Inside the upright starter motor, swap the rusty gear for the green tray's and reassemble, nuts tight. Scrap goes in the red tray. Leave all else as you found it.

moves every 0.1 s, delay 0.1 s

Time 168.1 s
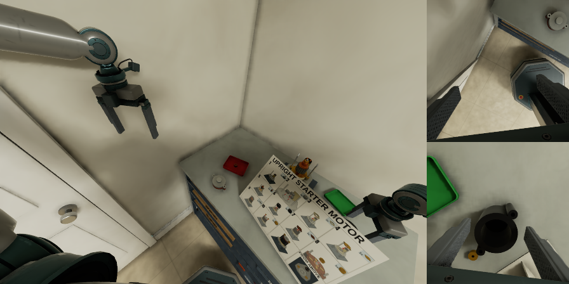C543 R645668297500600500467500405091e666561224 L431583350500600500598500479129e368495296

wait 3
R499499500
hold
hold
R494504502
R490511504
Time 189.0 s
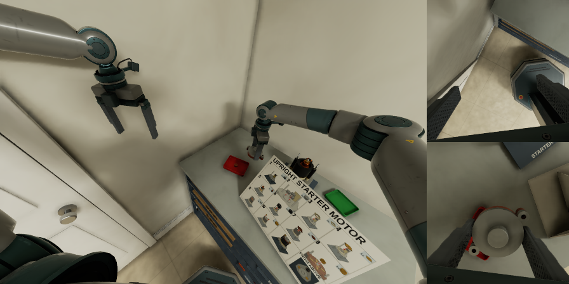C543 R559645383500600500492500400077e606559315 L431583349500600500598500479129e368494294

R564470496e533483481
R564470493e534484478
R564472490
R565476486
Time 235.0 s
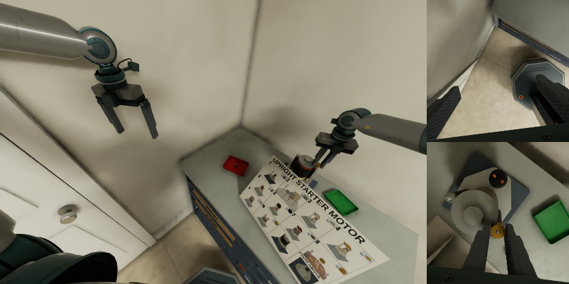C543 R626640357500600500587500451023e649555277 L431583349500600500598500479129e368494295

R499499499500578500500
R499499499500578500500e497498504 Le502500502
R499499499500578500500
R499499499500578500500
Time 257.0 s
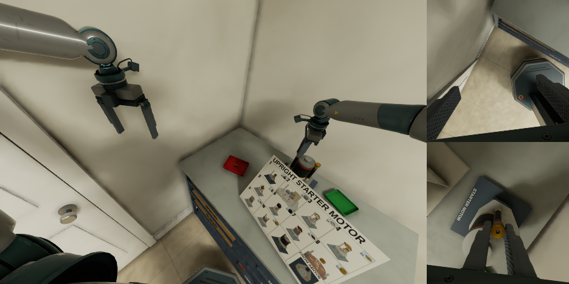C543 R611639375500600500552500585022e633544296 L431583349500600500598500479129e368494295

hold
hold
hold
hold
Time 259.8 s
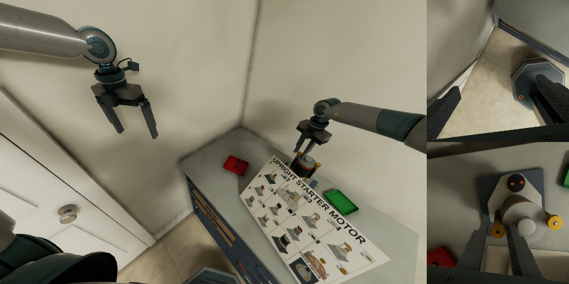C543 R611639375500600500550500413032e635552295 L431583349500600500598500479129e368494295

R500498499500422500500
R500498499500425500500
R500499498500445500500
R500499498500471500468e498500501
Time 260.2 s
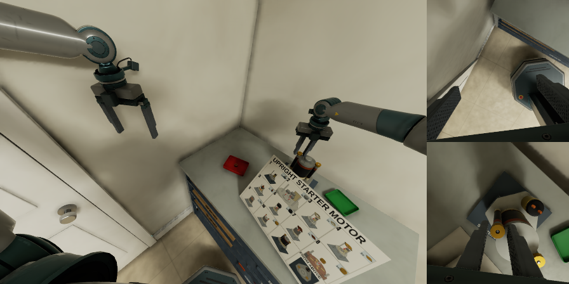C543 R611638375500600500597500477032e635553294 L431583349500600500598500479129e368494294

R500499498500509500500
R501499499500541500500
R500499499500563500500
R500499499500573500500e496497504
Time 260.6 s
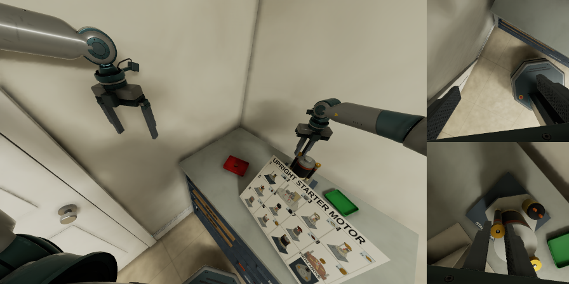C543 R611639375500600500595500470023e635553294 L431583349500600500598500479129e368494295

R500499499500576500500
R500499499500577500500
R500499499500578500500
R500499499500578500500
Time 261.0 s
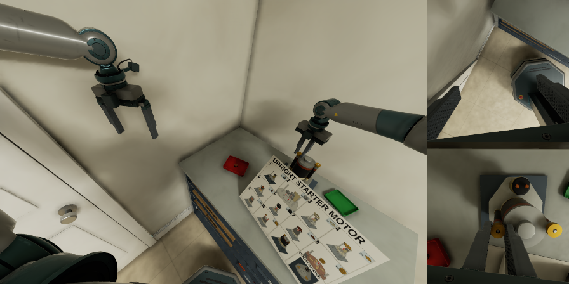C543 R611639375500600500545500410023e635552295 L431583349500600500598500479129e368494295

R501499499500579500500e496495504
R501499499500578500500
R501499499500578500500
R500499499500578500500
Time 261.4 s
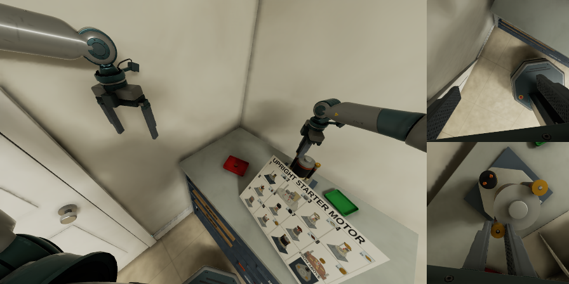C543 R611639375500600500464500407023e635551295 L431583349500600500598500479129e368494295

R500499499500578500500
R500499499500579500500
R500499499500578500500
R500499499500578500500e495496505
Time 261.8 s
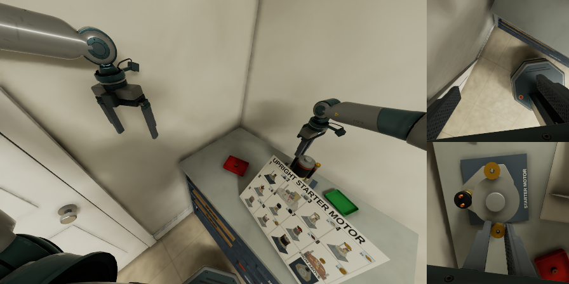C543 R611639375500600500407500465023e635550295 L431583349500600500598500479129e368494295

R500499499500578500500
R500499499500578500500
R500499499500578500500
R500499499500578500500e495495504
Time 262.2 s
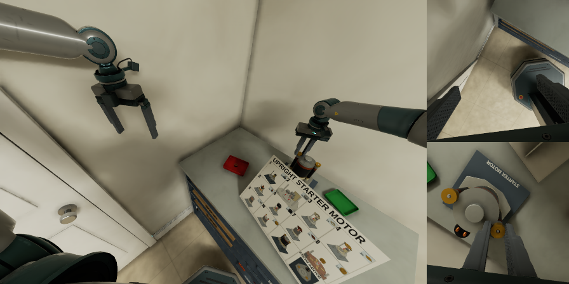C543 R611639375500600500411500545023e634548295 L431583349500600500598500479129e368494295

R500499499500579501500
R500499499500579501500
R500499499500578500500
R500499499500578500500e495493503
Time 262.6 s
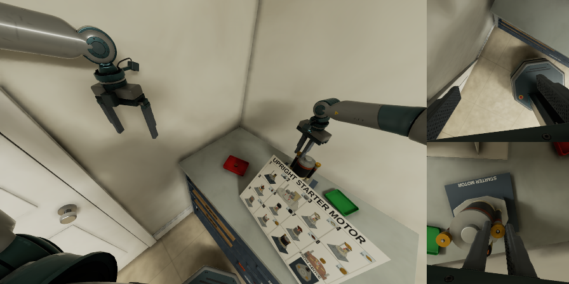C543 R611639375500600500474500597023e634546296 L431583349500600500598500479129e368494295

R500499499500578500500
R500499499500575500500
R500499499500555500500
R501499499500533500500
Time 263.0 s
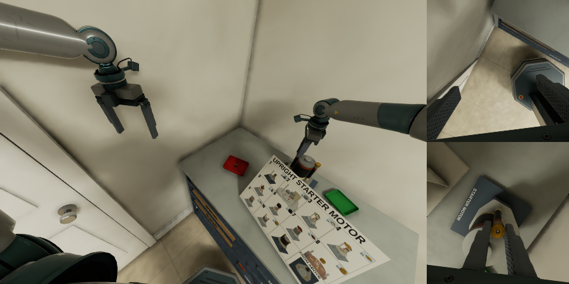C543 R611639375500600500552500585023e633544296 L431583349500600500598500479129e368494295

hold
hold
hold
hold
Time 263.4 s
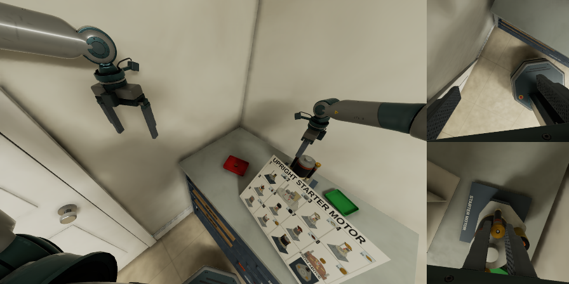C543 R611639375500600500568500573023e632543297 L431583349500600500598500479129e368494295

R500499499500477500510
R500499499500453500509
R500499498500434500500
R500500498500426500500e500506500
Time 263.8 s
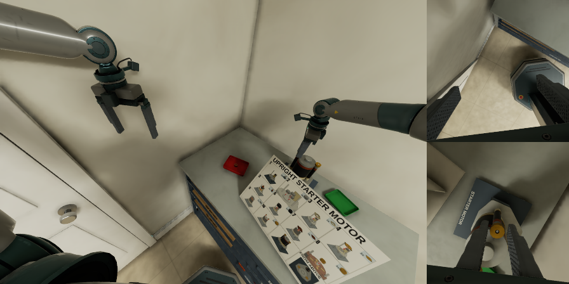C543 R611639375500600500546500589032e632544296 L431583349500600500598500479129e368494295

R500499498500423500500
R500499498500422500500
R500499499500422500500
R500499499500422500500
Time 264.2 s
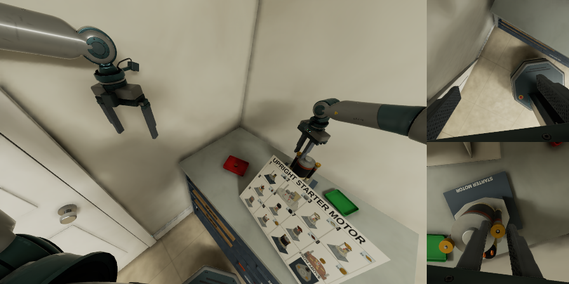C543 R611639375500600500467500594032e633545296 L431583349500600500598500479129e368494295

R500499499500422500500
R500499499501422501500
R500499498500422501500e500507500
R500499498500422500500
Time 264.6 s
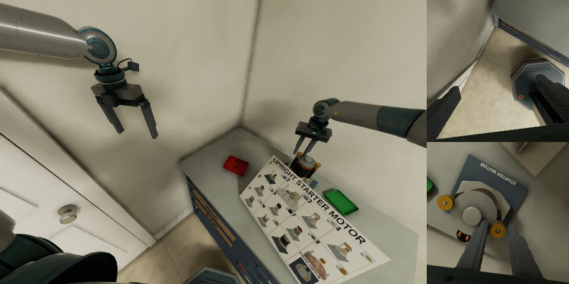C543 R611639375500600500408500539032e634548295 L431583349500600500598500479129e368494295

R501499498500422500500
R500499499500422500500
R500499499500422500500e498504502
R500499499500422500500
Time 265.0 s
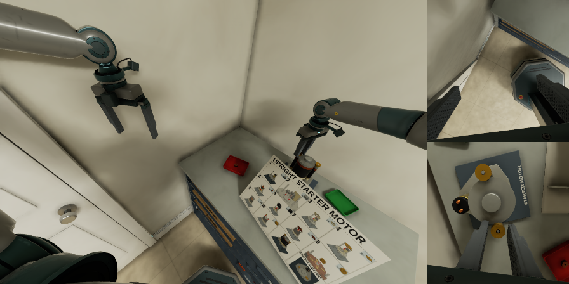C543 R611639375500600500409500458032e634549295 L431583349500600500598500479129e368494295

R500499499500422500500
R500499499500422500500
R500499498500422500500
R501499498500422501500
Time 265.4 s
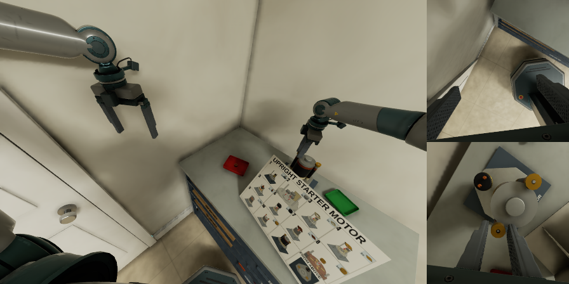C543 R611638375500600500470500405032e635550295 L431583349500600500598500479129e368494294

R501499498500422501500e499504501
R500499499500422500500
R500499499500422500500
R500500499500422500500
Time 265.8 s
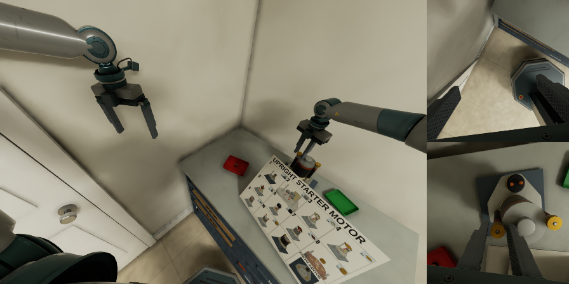C543 R611639375500600500550500413032e635552294 L431583349500600500598500479129e368494295

R500499499500422500500
R500499499500425500500
R500499498500445500500
R500500498500471500468
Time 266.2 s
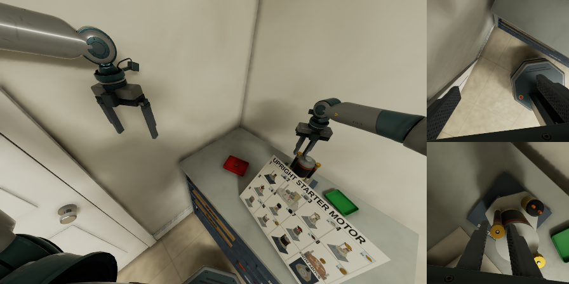C543 R611639375500600500597500477032e635553294 L431583349500600500598500479129e368494295

R500499499500509500500e497498503 Le502500503
R500499499500541500500
R500499499500563500500
R500499499500573500500
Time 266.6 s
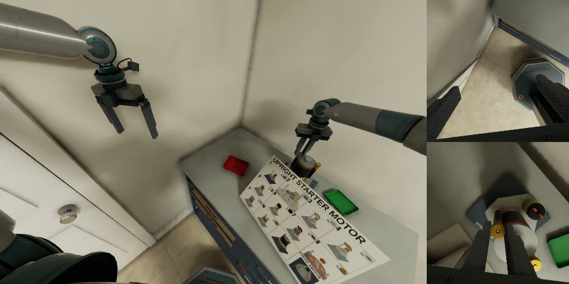C543 R611639375500600500595500470023e635553295 L431583349500600500598500479129e368494295

R500499499500576500500
R500499499500577500500e497495502
R500499499500578500500
R500499499500578500500
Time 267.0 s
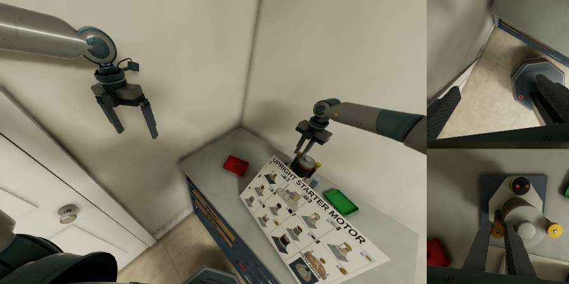C543 R611639375500600500545500410023e635553295 L431583349500600500598500479129e368494295

R500499499500578500500
R500499499500578500500
R500499499500578500500
R500499499500579500500
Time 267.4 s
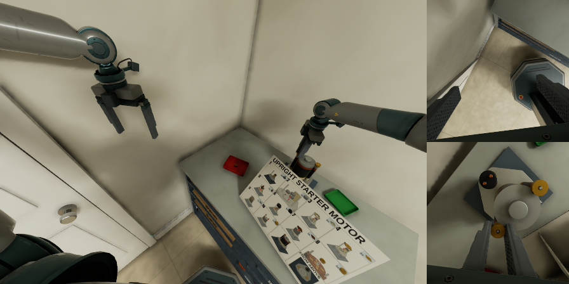C543 R611639375500600500464500407023e635551295 L431583349500600500598500479129e368494295

R500499499500579500500e496496504
R500499499500578500500
R500499499500578500500
R500499499500578500500
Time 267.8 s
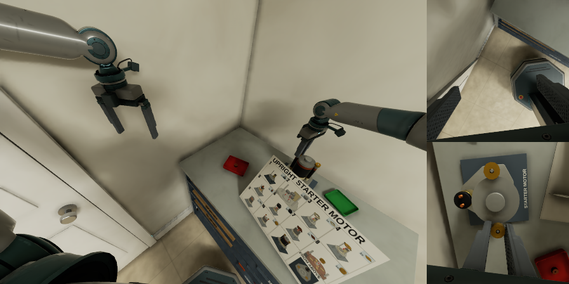C543 R611639375500600500407500465023e635550295 L431583349500600500598500479129e368494295

R500499499500578500500e495496505
R500499499500578500500
R500499499500578500500
R500499499500578500500
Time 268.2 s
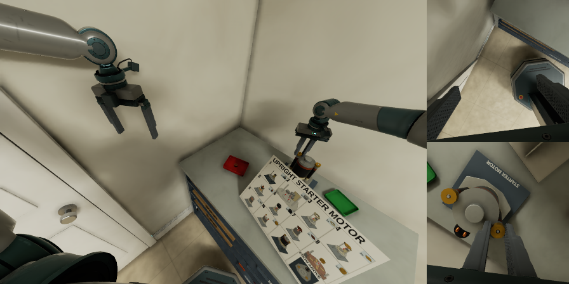C543 R611639375500600500411500545023e634548295 L431583349500600500598500479129e368494295

R500499499500578501500e495495505
R500499499500579501500
R500499499500579500500
R500499499500578500500
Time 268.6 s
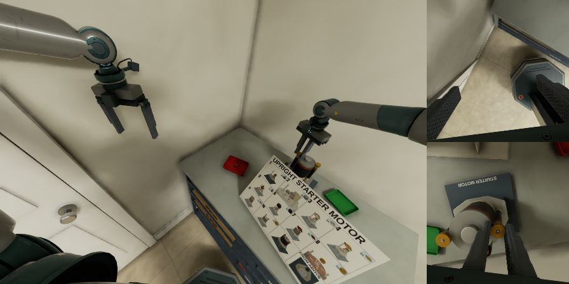C543 R611639375500600500474500596023e633546296 L431583349500600500598500479129e368494295

R500499499500578500500
R500499499500574500500
R501499499500555500500
R501499499500533500500
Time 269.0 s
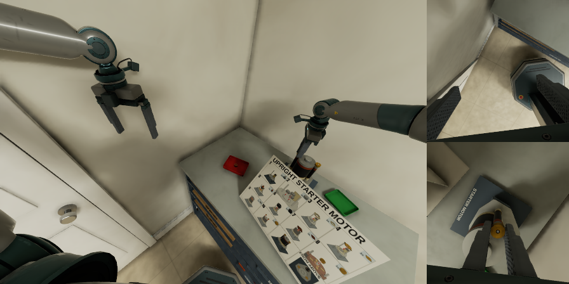C543 R611639375500600500552500585023e633545296 L431583349500600500598500479129e368494295

hold
hold
hold
hold
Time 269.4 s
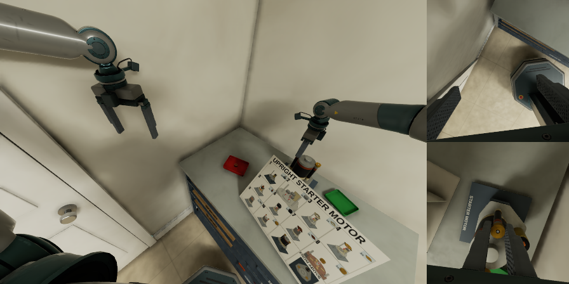C543 R611639375500600500568500573023e633544296 L431583349500600500598500479129e368494295

R500499499500476500510e498501501
R500499499500453500500
R500499498500434500500
R500499498500426500500
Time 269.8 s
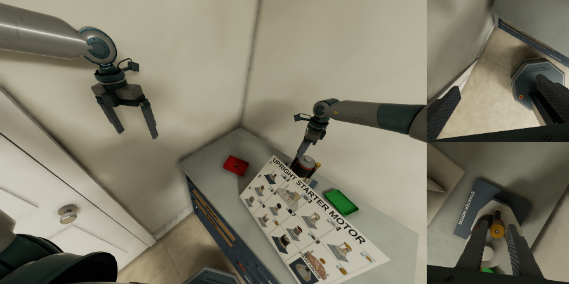C543 R611639375500600500546500589033e633544296 L431583349500600500598500479129e368494295

R500499498500423500500
R501499498501422500500
R500500498500422500500e500508500
R500500498500422500500
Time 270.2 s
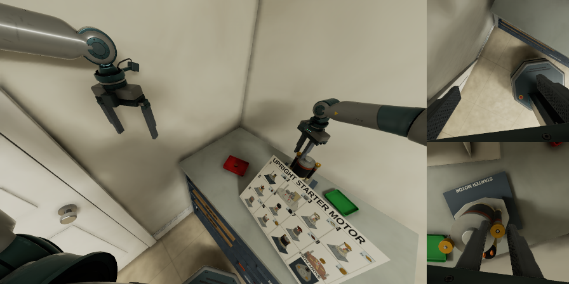C543 R611639375500600500467500594033e633547296 L431583349500600500598500479129e368494295

R500499499500422500500
R500499499500422500500
R500499499500422500500e499506501
R500499499500422500500
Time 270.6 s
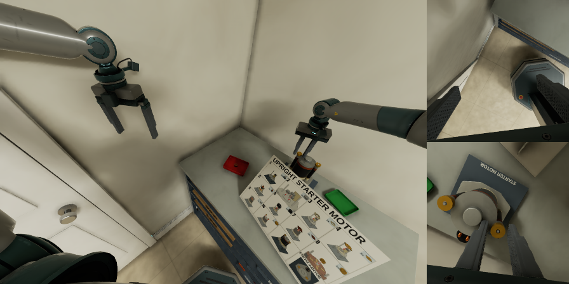C543 R611639375500600500408500539033e634548295 L431583349500600500598500479129e368494295

R500499499500422501500
R500499499500422501500
R500499499500422501500e499504500
R501499498500422500500
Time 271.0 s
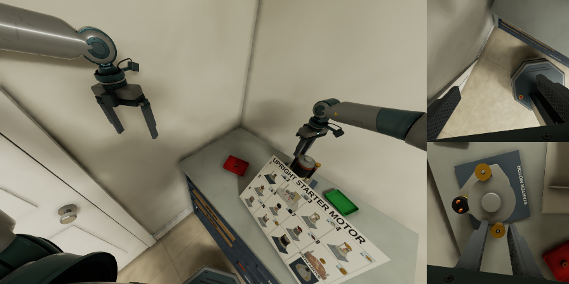C543 R611639375500600500409500458033e634550295 L431583349500600500598500479129e368494295

R500499498501422500500
R500499498500422500500
R500499499500422500500
R500499499500422500500
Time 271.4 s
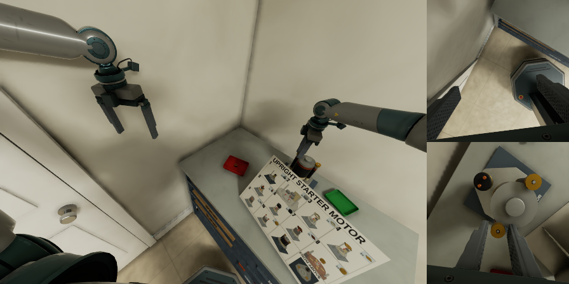C543 R611639375500600500470500405033e635551295 L431583349500600500598500479129e368494295

R500499499500422500500
R500499499500422500500e498503501
R501499498500422500500
R500499499500422500500
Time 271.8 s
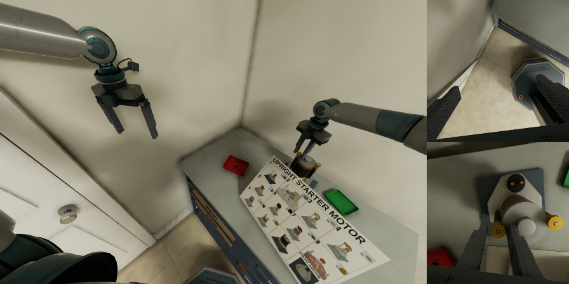C543 R611639375500600500550500413033e635553294 L431583349500600500598500479129e368494295

R500499499500422500500
R500499499500425500500
R500499498500445500500
R500499498500471500467
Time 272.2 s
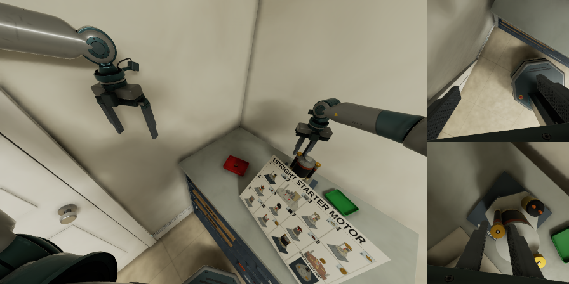C543 R611639375500600500597500477033e635553294 L431583349500600500598500479129e368494295

R500499499500509500500e498499502
R501499499500541500500
R500499499500563500500
R500499499500573500500
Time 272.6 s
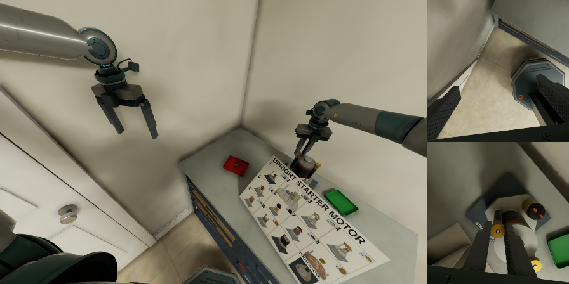C543 R611640375500600500595500470022e635554294 L431583349500600500598500479129e368494295

R500499499500576500500e497496503 Le502500502
R500499499500578500500
R501499499500578500500
R501499499500578500500
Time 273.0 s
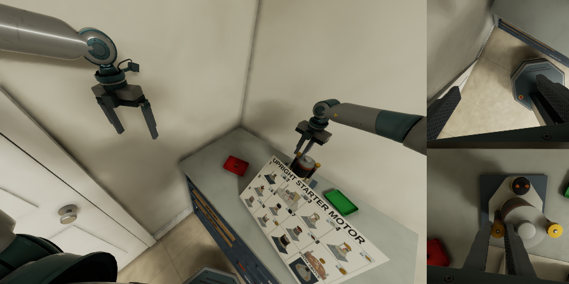C543 R611639375500600500544500410022e635553295 L431583349500600500598500479129e368494295

R501499499500578500500
R501499499500578500500e496495504
R501499499500578500500
R501499499500578500500
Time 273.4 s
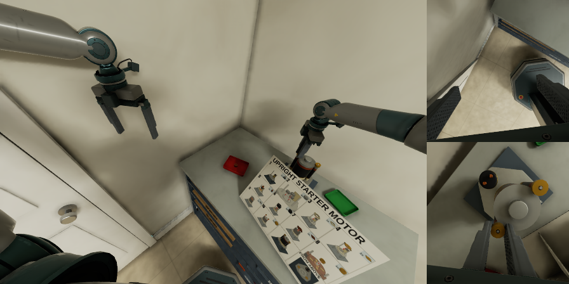C543 R611639375500600500464500407022e635552295 L431583349500600500598500479129e369494295

R501499499500578500500
R501499499500579500500
R500499499500579500500
R500499499500579500500e495496505
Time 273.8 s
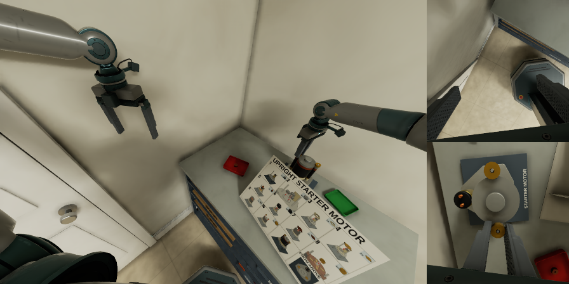C543 R611639375500600500407500464022e635550295 L431583349500600500598500479129e369494295

R500499499500578500500
R500499499500578500500
R500499499500578500500
R500499499500578500500
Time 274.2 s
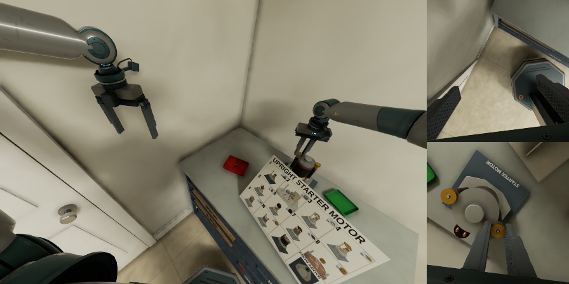C543 R611639375500600500411500546022e634548295 L431583349500600500598500479129e368494295

R500499499500578500500e495495504
R500499499500578500500
R500499499500578500500
R500499499500578500500
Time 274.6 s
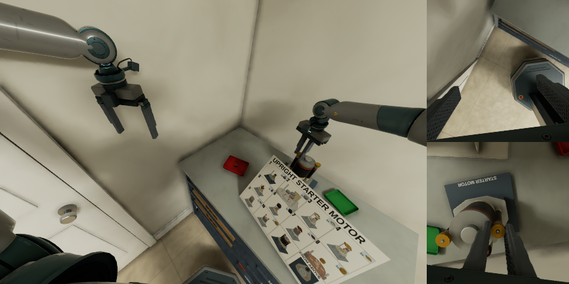C543 R611639375500600500474500597022e634547296 L431583349500600500598500479129e368494295

R500499499500578500500e494492504
R500499499500575500500
R500499499500555500500
R500499499500533500500
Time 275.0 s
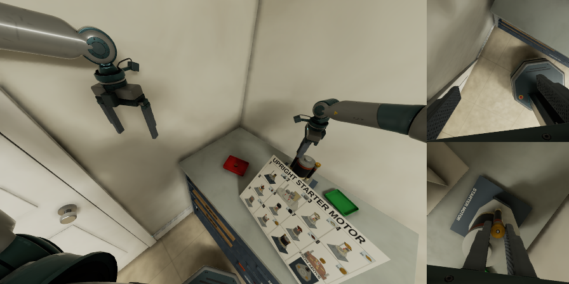C543 R611639375500600500552500585022e633544297 L431583349500600500598500479129e368494295

hold
hold
hold
hold
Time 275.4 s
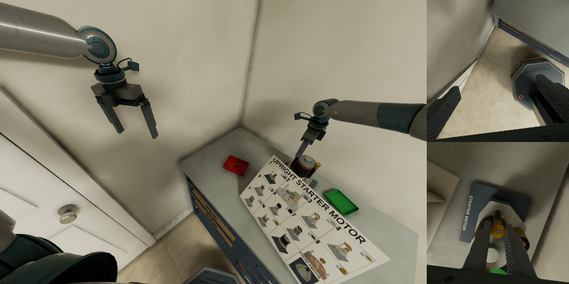C543 R611639375500600500568500574022e632543297 L431583349500600500598500479129e368494295

R500499499500477500510
R500499499500453500500
R500499498500434500500
R501500498500426500500
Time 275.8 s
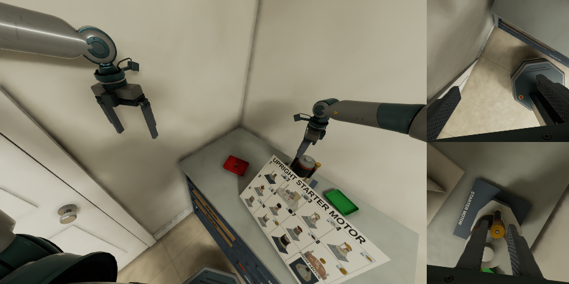C543 R611639375500600500546500589032e632544297 L431583349500600500598500479129e368494295

R501499498500423500500
R501499498500422500500
R500499498500422500500e499506502
R500500499500422500500
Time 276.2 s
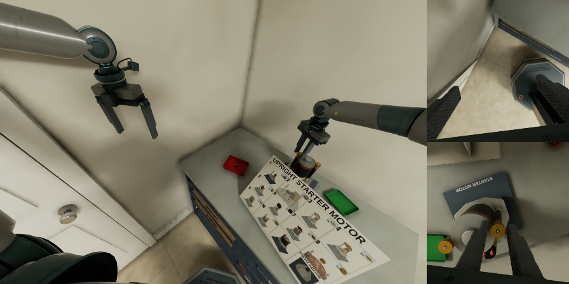C543 R611639375500600500467500594032e633546296 L431583349500600500598500479129e368494294

R500499499500422500500
R500499499500422500500
R500499499500422501500
R500499499500422501500
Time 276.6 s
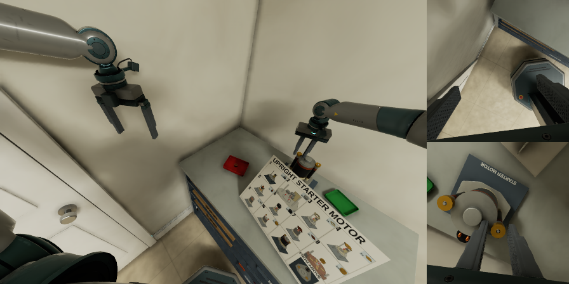C543 R611639375500600500408500539032e634548295 L431583349500600500598500479129e368494295

R500499498500422500500
R500499499501422500500e499503501
R500499498500422500500
R500499499500422500500
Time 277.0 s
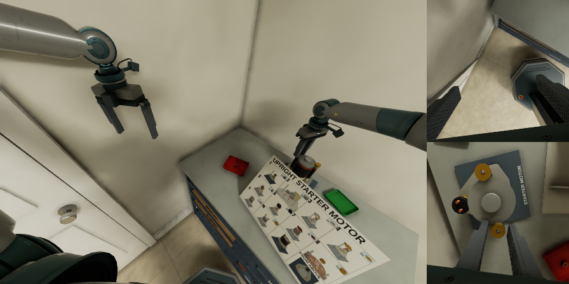C543 R611639375500600500409500458032e634550295 L431583349500600500598500479129e368494295

R500499499500422500500
R500499499500422500500
R501499498500422500500
R501499498500422500500
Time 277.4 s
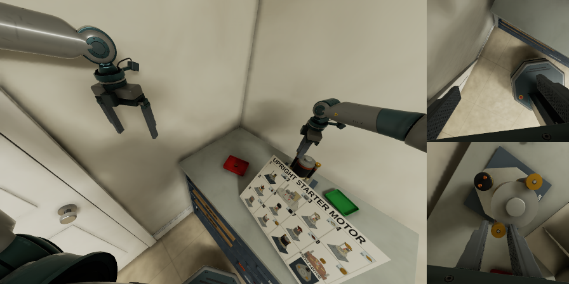C543 R611639375500600500470500405032e635551295 L431583349500600500598500479129e368494294

R500499498500422500500e498503502
R500499499500422500500
R500499499500422500500
R500499499500422500500
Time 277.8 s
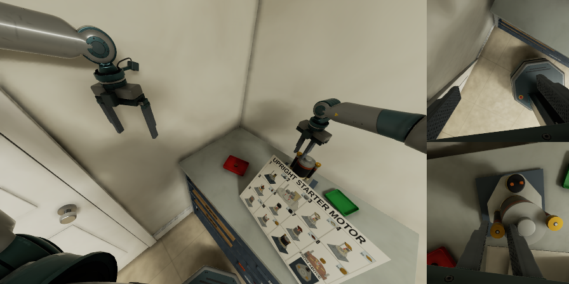C543 R611639375500600500550500414032e635552294 L431583349500600500598500479129e368494294

R500499499500422500500
R500499498500425500500
R500499498500445500500
R500500498500471500468
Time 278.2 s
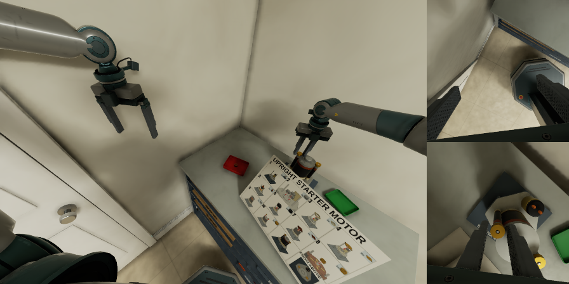C543 R611639375500600500597500477032e635553294 L431583349500600500598500479129e368494294

R500499499500509500500e496499503
R500499499500541500500
R500499499500563500500
R501499499500573500500
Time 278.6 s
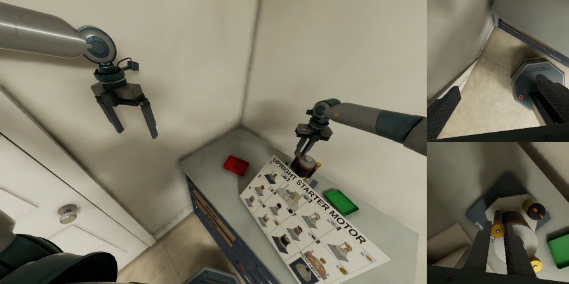C543 R611639375500600500595500470021e635553294 L431583349500600500598500479129e369494295

R501499499500577500500e496495504
R501499499500578500500
R501499499500578500500
R501499499500578500500
